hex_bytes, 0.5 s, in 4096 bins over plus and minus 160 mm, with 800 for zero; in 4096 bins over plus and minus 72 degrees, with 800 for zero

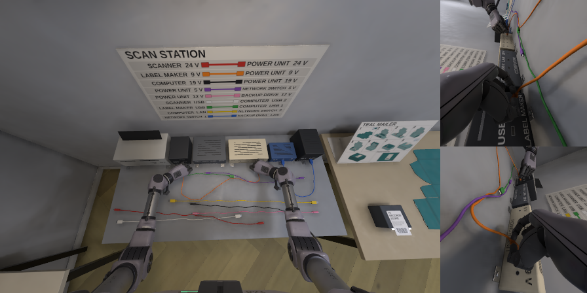R 227 899 271, -5 80 59, -98 -16 14, 0, tips 15 36 108, 22 56 110, 5 45 62, -12 43 56, -28 41 50. L -217 897 260, 2 72 70, -97 18 -16, 0, tips 16 -35 109, 22 -56 109, 5 -45 63, -12 -43 55, -28 -40 51. Base. Head 0 66. Camera 934, 0 91 41, 100 0 0

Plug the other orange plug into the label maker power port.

7D28077FC800800800FFF80A8677A87F37A779B8008008008008008008008008007DD801804800800800FF08137917A180084C7A1800800800800800800800800800800800800800800
